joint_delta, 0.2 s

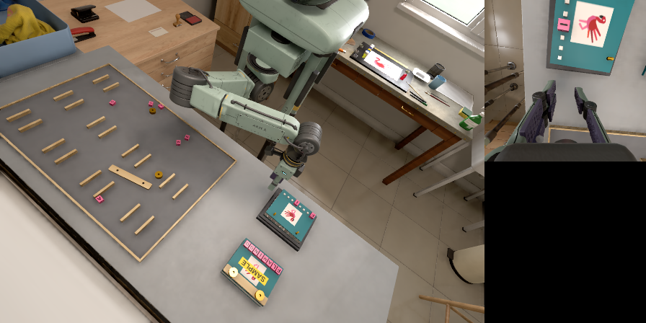R joints 17 108 -75 120 113 -93 11, 489 290 874, 0 1 -100, 99 11 0, 33. Torso joints 548. Base. Camera 990 278 1554, -58 -14 -80, -56 79 26

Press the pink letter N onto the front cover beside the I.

R594477533560509481441500 B500500500
